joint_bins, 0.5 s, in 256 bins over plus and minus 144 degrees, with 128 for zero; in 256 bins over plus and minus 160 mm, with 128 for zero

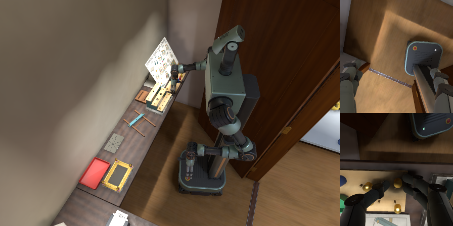R joints -16 39 88 39 -73 -78, 327 -464 31, 0 0 -100, 23 97 0, 24, tips 0 -21 146, 12 20 147, -12 20 146. L joints -43 8 126 1 -83 97, 186 281 73, 0 9 -100, 3 -100 -9, 126, tips 0 75 145, 12 -74 147, -12 -74 147. Torso joints 929. Base. Camera 292 873 1513, 3 -59 -81, -100 -7 1

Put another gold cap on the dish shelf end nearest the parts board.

128 128 128 128 128 128 27 128 134 128 128 124 128 128 125 129 128 128 128 128 128 128 255 128 128 128 128 128 128 128 128 128 128 128 128 128
